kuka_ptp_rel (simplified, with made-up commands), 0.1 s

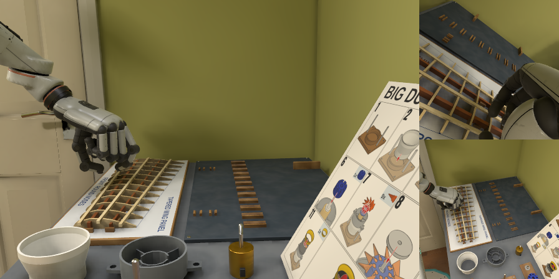R joints -52 -5 135 -72 56 92, 430 253 45, 8 -4 -100, 96 -26 9, 13, tips 24 42 155, 25 90 157, 10 61 100, -14 58 87, -30 55 80. Torso joints 442. Base. Camera 535 -631 288, 15 97 -19, 99 -16 -3

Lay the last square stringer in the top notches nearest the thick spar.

PTP_REL {A1 1.09, A2 -1.57, A3 -2.10, A4 4.12, A5 1.57, A6 -7.32}
GRIP(26.1)
SET_middle({middle_x 0.0, middle_y 1.8, middle_z 2.0})
